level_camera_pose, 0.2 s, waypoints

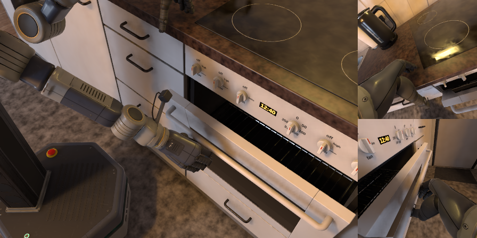R 47 730 511, 46 76 46, 71 0 -70, 37, tips 15 20 124, 21 73 125, 4 73 125, -12 74 122, -27 76 109. L -16 451 730, 8 99 -11, -61 -4 -79, 96, tips 15 12 123, 21 -106 124, 4 -106 125, -13 -107 122, -28 -104 102. Camera 1386, -2 76 65, 100 2 0
R512683378546576546571500430037t500500500i500500500m500500500r500500500l500500500 L496613432508599489439496421096t500500500i500500500m500500500r500500500l500500500

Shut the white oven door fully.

R517681384547574548571500430038
